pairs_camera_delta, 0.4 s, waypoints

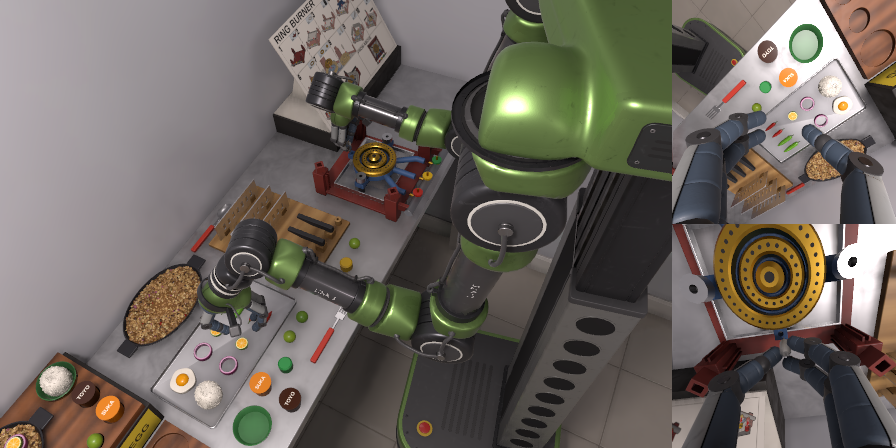R 30 -219 1476, 8 59 81, -53 71 -46, 1, tips 0 -10 146, 12 12 147, -12 5 145. L -182 190 1051, 9 59 80, -96 26 -9, 39, tips 0 28 145, 12 -28 146, -12 -27 147. Base. Camera 2011, -9 -59 -80

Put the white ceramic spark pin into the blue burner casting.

R: position x=+7 y=+0 z=+4 rotation rx=-1.4 ry=-0.9 rz=+0.8 grip=-1 thumb thumb_x=+0 thumb_y=+5 thumb_z=-2 index index_x=+0 index_y=-8 index_z=-3 middle middle_x=+0 middle_y=+0 middle_z=+0 | L: position x=+0 y=+0 z=+0 thumb thumb_x=+0 thumb_y=+0 thumb_z=+0 index index_x=+0 index_y=+0 index_z=+0 middle middle_x=+0 middle_y=+0 middle_z=+0 | base forward=+0 left=+0 turn_left=+0.0
